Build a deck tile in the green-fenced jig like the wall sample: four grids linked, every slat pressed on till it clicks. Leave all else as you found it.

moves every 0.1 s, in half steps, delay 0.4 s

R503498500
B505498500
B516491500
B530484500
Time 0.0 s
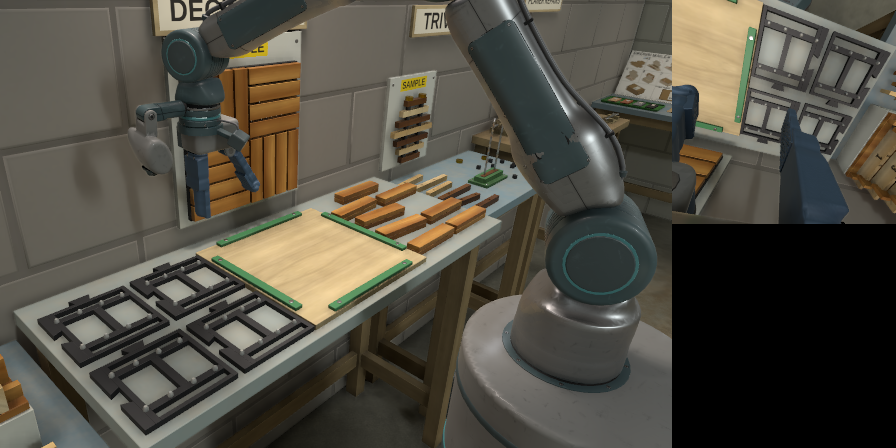C526 R451595454500600500433500426090e533493423

B540479500
B542478500
R503496497 B537480500
B526486500
B512494500
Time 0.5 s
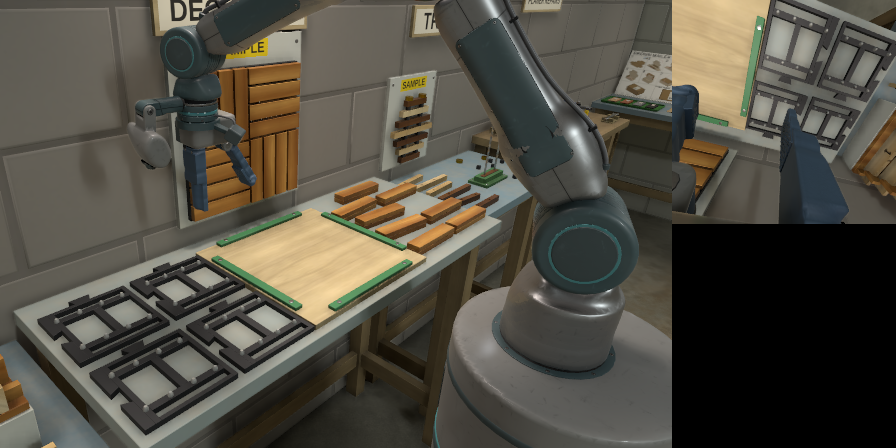C526 R447594463500600500433500426090e530493430

hold
hold
hold
hold
hold
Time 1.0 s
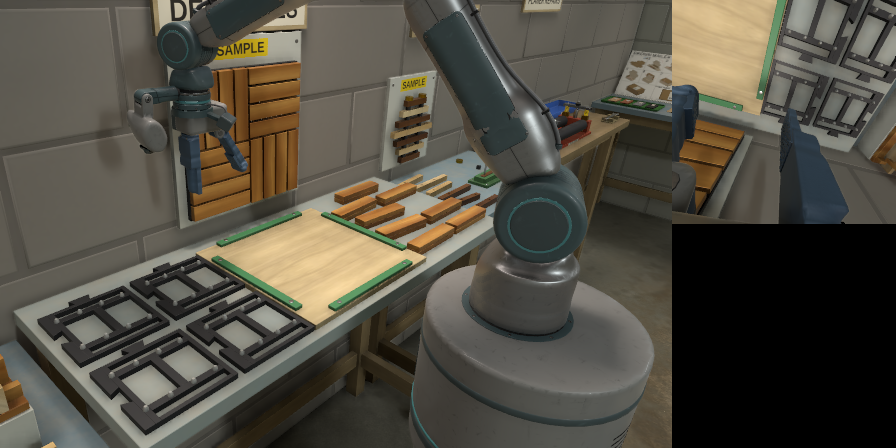C526 R442595479500600500433500426090e524493447

hold
hold
R485504484497500503500
R467510463493500507500
R449520446490500509500
R440526436488500511476
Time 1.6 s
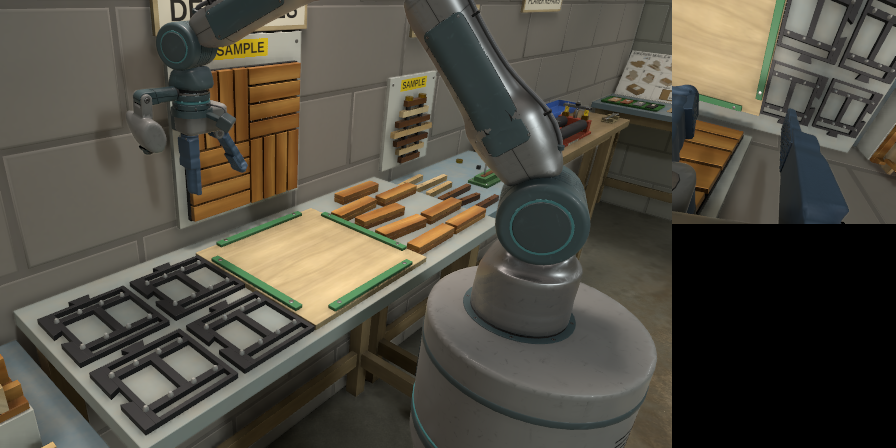C526 R442595478500600500433500426090e524493447

R434534430487500512500
R433540429488502514460
R437548431488502514462
R439554434487500512463
R444562440487500512500
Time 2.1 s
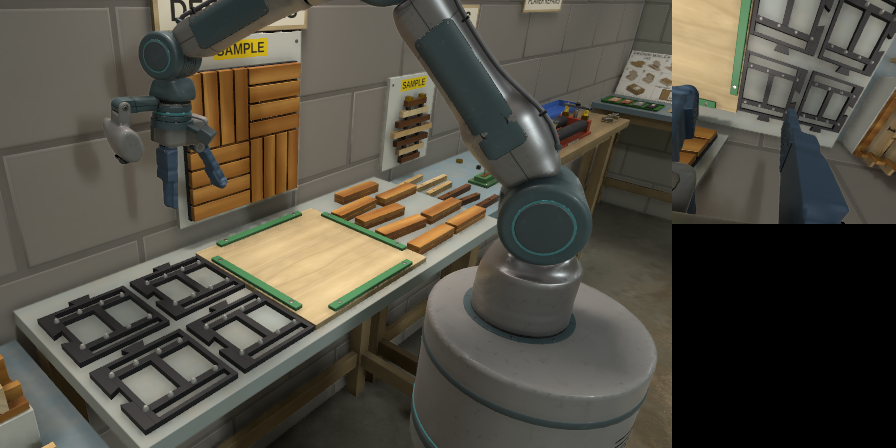C526 R431599467494600493433491426090e518497445

R449572446488500511500
R463578458491500511500
R474578470494500508500
R488566484
R496550493
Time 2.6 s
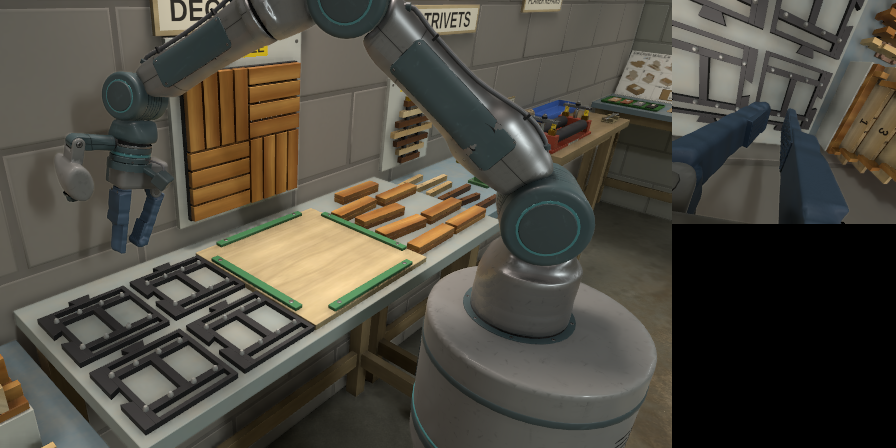C526 R413613449484597482435476428019e506507442

R501524499
R503504500499500501500
hold
hold
hold
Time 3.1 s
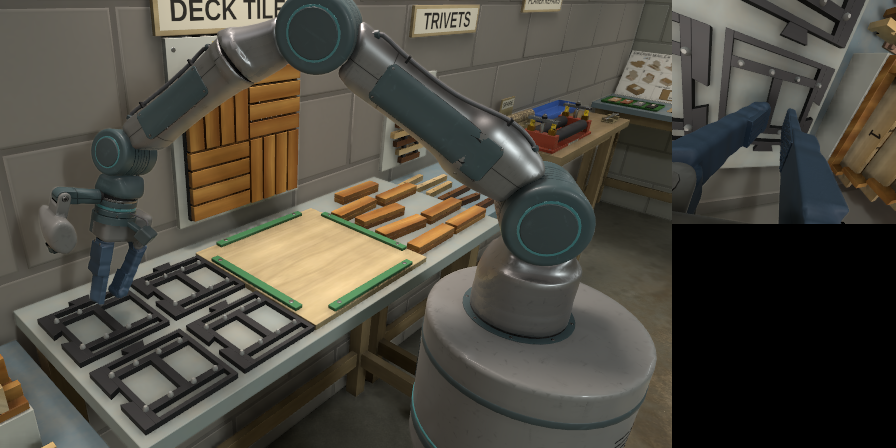C526 R406633442480595478436470430019e497519441

hold
R504496502
R506494500
hold
R503496500
hold
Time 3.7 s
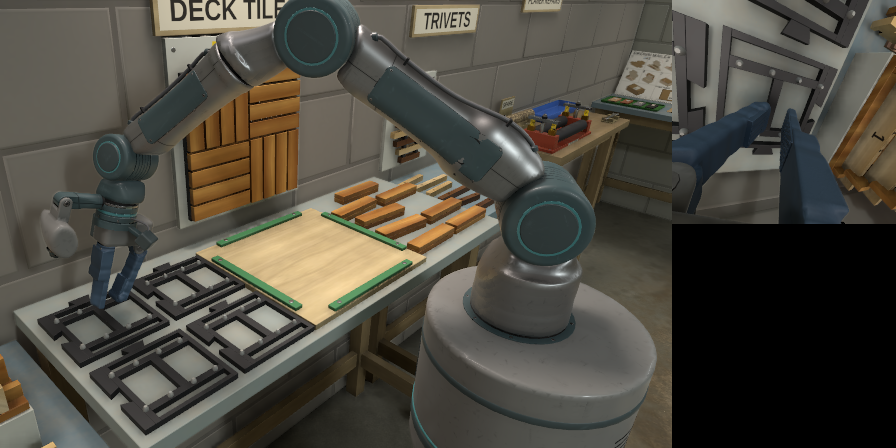C526 R406634442479595477436469430019e497519442

hold
R501514499
R500530497
R500538497
R501532499
R504524499
R503518500
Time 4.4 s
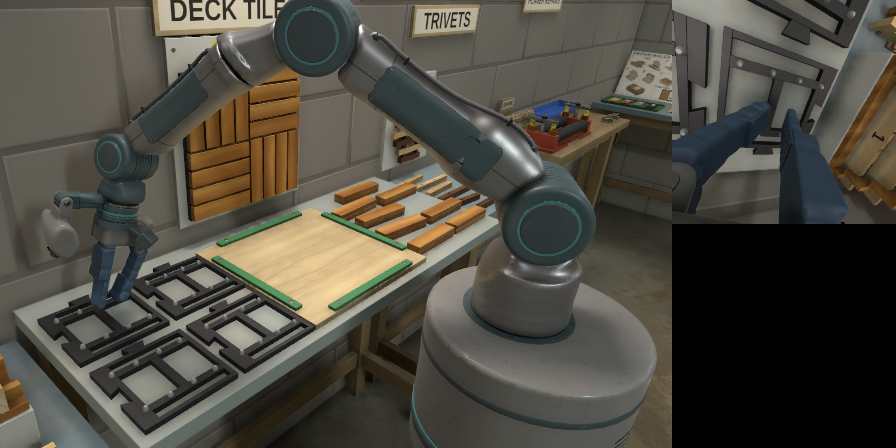C526 R406635442479595477436469430019e497519442

R503512500
R503508500
hold
R501504499
hold
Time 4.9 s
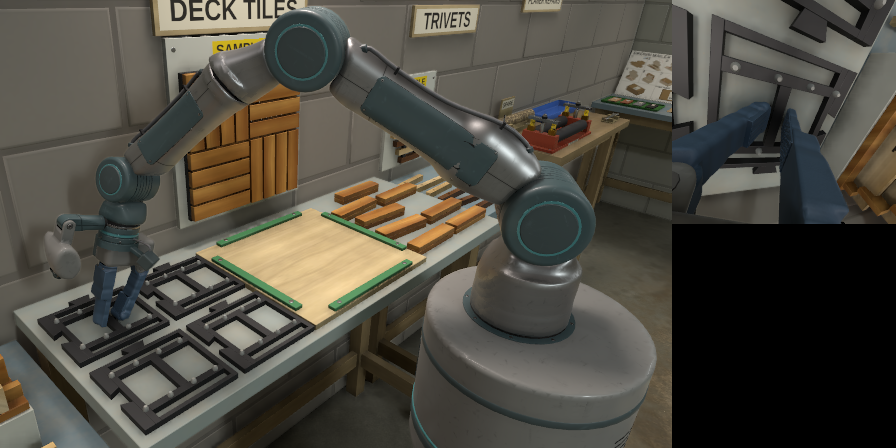C526 R406644441479595477436469430019e494524442

R501504499499500501496
hold
hold
hold
R501502499
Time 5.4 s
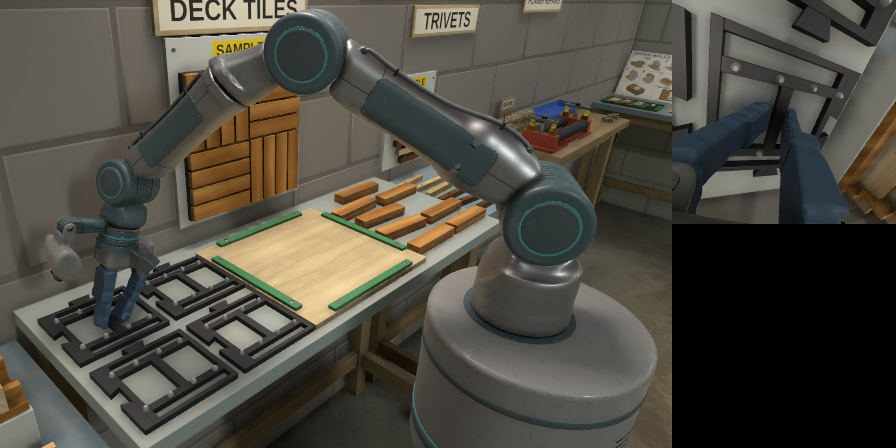C526 R406644441479595477436469430018e493525442

hold
R501502499500500500494
hold
hold
hold
hold
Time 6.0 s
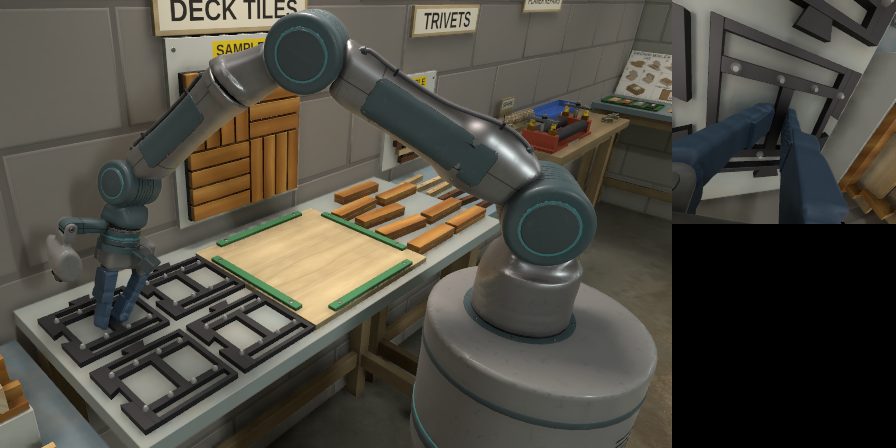C526 R406645441479595477436469430014e493525442

hold
R501484499
R503464500
R514444512500494500500
R529436525500488500500
R549444547500478500500
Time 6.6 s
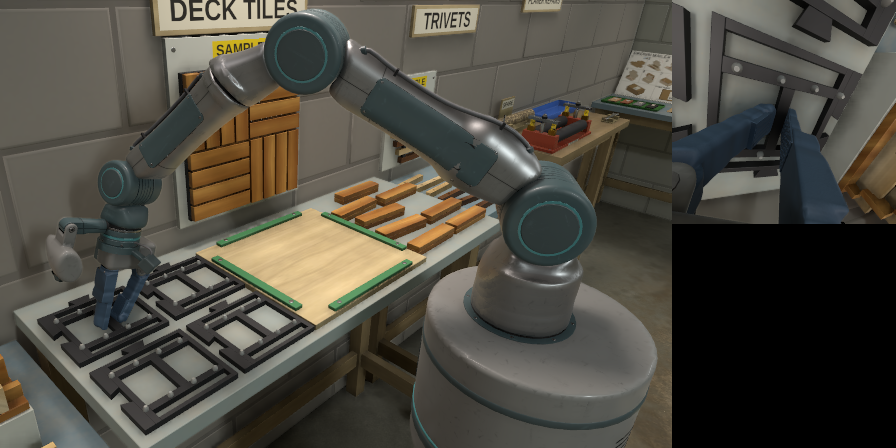C526 R406644441479595477436469430013e493525442

R565460565500468500500
R574474574499464498500
R577480576499464498500
R577484575500464500500
R576486576500462500500
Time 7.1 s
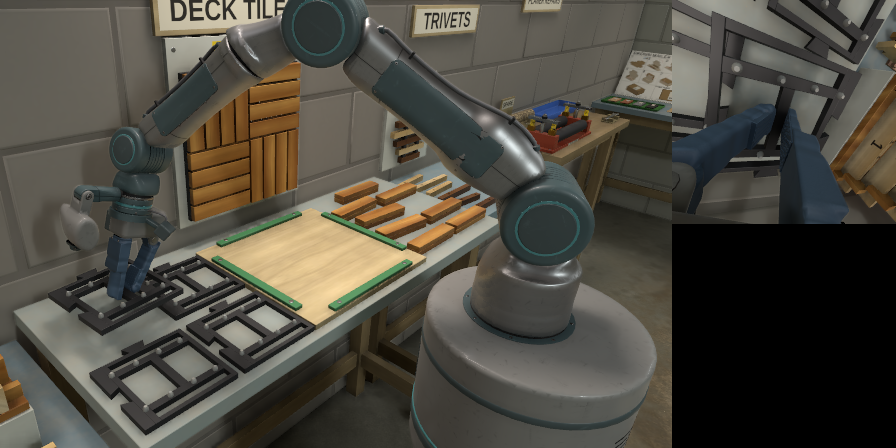C526 R413632449482595475445469422013e499516445

R578488576499462498500
R577490577499462498500
R578492577502462499500
R577494575502462500500
R577496576500462498500
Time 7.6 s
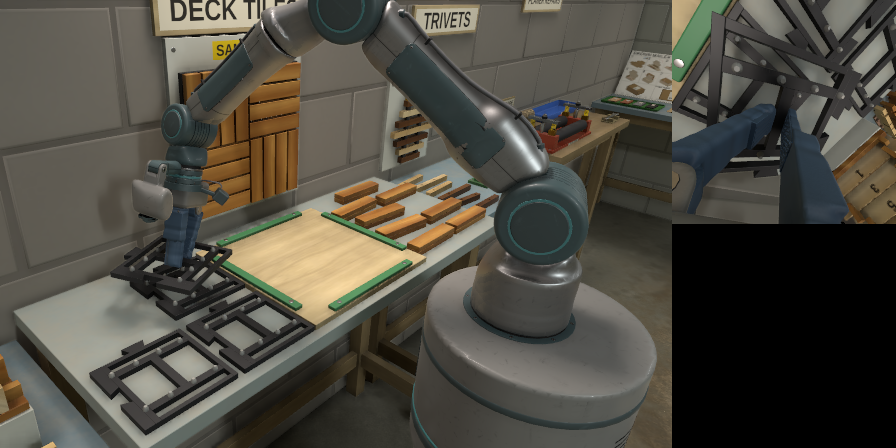C526 R433628469491595470476468408013e508510456

R575498577500464498500
R576498578500464500500
R577498578500462500500
R576500578500462498500
R574504578502462499500
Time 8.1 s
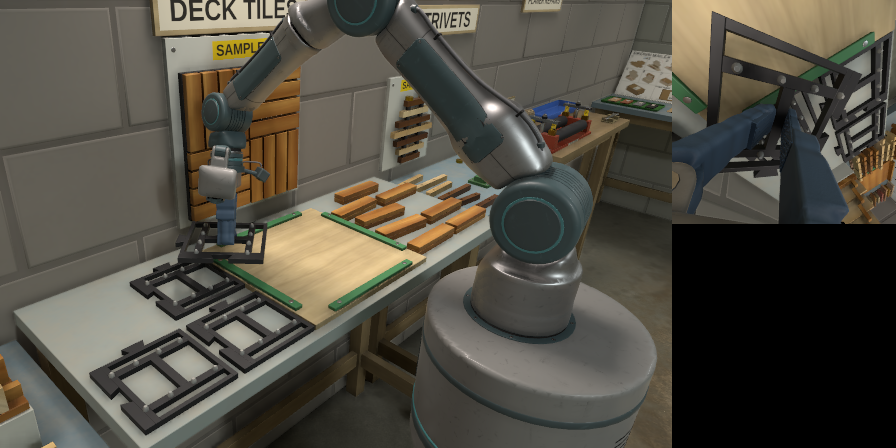C526 R454626490502595468509468406013e515508467

R574506576503462499500
R575506575501464498500
R573510578501464498500
R568514578500464500500
R559518570502466501500
